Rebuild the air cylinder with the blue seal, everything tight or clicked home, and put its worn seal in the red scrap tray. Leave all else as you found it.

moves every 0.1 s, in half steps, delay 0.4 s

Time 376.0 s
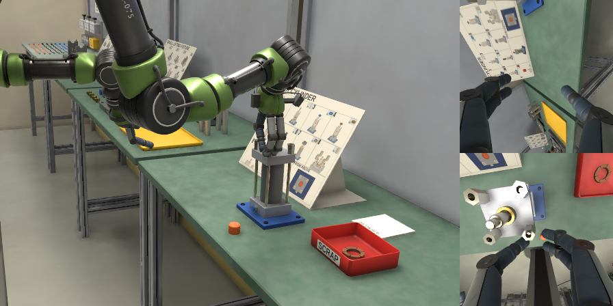C518 R526597558499600500540500408021t500480646i512517646m488517646e468556487 L457600598567556548436576501080t500549645i512452647m488452647e346548559

R512498449502500499500t500499500i500499500m500494499
R552496490m500498500
R531496541t500501500
R487500556
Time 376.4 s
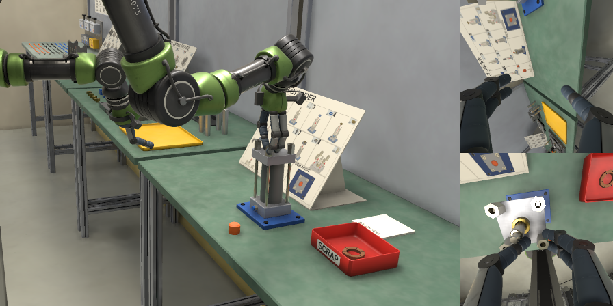C518 R527597565500600500540500408021t500483645i512519647m488522647e471554491 L458600598567557548435576501080t500549645i512452647m488452647e346549559

R457504506t500506498
R467500449t500502499
R515500450m500494499
R553496492t500499500i500498499m500498499
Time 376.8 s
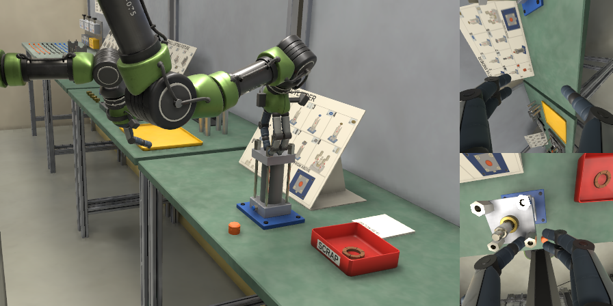C518 R530597561500600501540501408024t500477647i512518647m488517647e472554491 L456600598568556548436577501080t500549645i512452647m488452647e346548559

R529496542
R485498557t500506499
R457502506t500506499
R469500448t500502500m500498500
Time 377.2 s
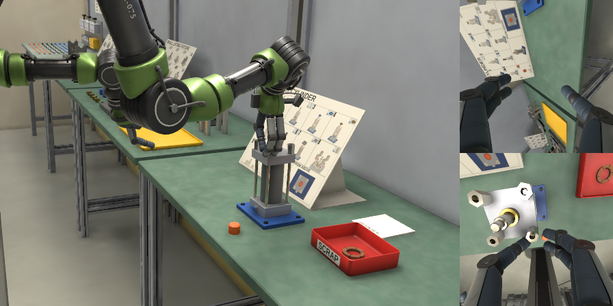C518 R526597559500600500540501408020t500481645i512518647m488518647e468556487 L458600598567557548435576501080t500549645i512452647m488452647e346548559

R517500449i500499500m500495499
R550498489m500498500
R528496540
R487498556
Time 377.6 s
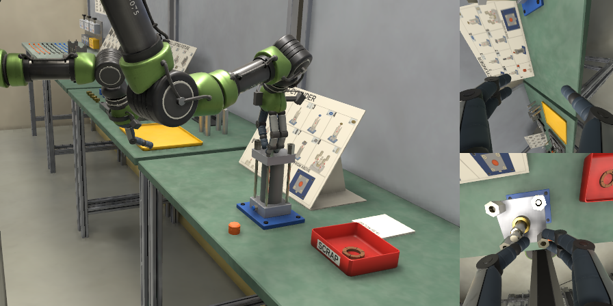C518 R527597565500600500540500408022t500481645i512519646m488522647e470555491 L458600598567557548435576501080t500549645i512452647m488452647e346549559

R459504507t500506498
R469502450t500502499
R516500452t500501500
R552496490t500499500
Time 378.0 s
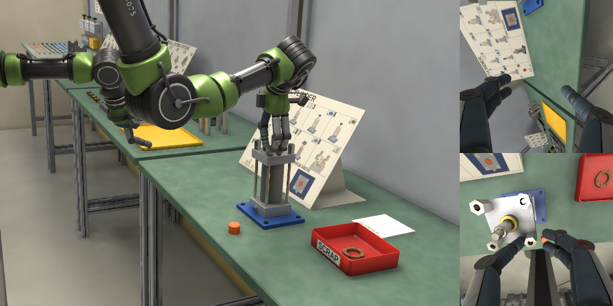C518 R530597561500600501540501408024t500477647i512518646m488517647e472554491 L456600598568556548436577501080t500549645i512452647m488452647e346548559

R528496540t500501500
R485498555
R457502506t500506499
R469500450t500502500
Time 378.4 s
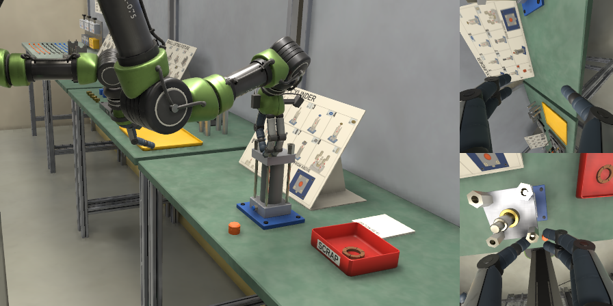C518 R526598559500600500540501408021t500481646i512518647m488518647e468556487 L458600598567557548435576501080t500549645i512452647m488452647e346548559

R515500450
R553496492t500499500
R528496540
R485498555t500506498
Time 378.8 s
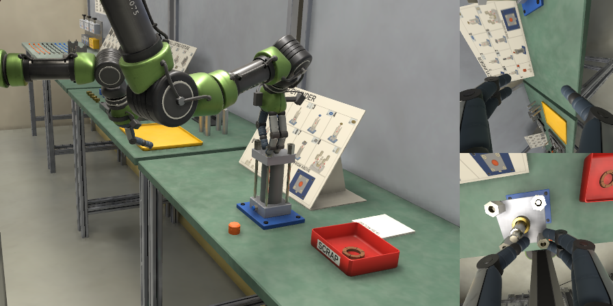C518 R527597565500600500540500408023t500481646i512520647m488522648e470555491 L458600598567557548435576501080t500549645i512452647m488452647e346549559

R456502504t500505498
R469500448t500502499
R515500450
R553496492
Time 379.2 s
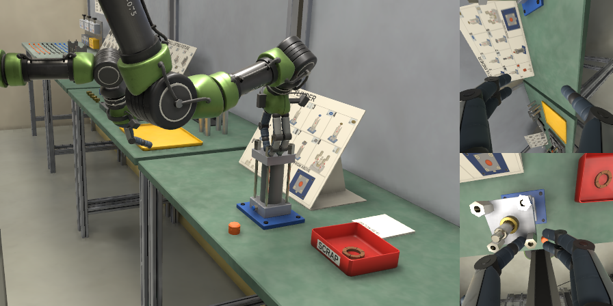C518 R530597562500600501540501408024t500477647i512518647m488517647e472554491 L456600598567556548436577501080t500549645i512452647m488452647e346548559

R529496542t500501500
R485498557t500506499
R457504506t500506499
R469500448t500502500
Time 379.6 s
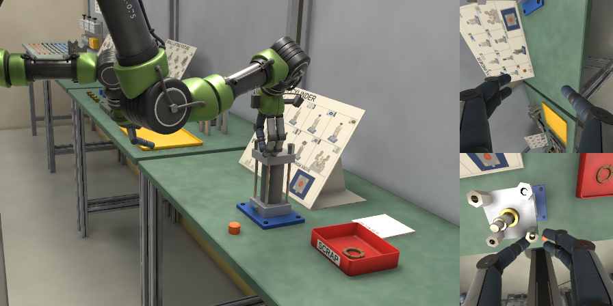C518 R526598559500600501540501408021t500480645i512518647m488518647e468556487 L458600598567557548435576501080t500549645i512452647m488452647e346548559

R515500450
R552496490t500499500
R528496540
R485498555t500506498
